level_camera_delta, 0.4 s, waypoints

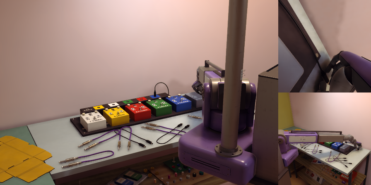R 365 797 2131, 37 91 17, -44 1 90, 9, tips 17 28 104, 18 67 105, 6 36 87, -9 31 78, -18 32 70. Base. Camera 797, -1 34 94, 100 2 0

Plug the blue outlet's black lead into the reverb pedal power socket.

R500503499500499499494t500505500i500496500m500500500r500500499l500500500 B500500500
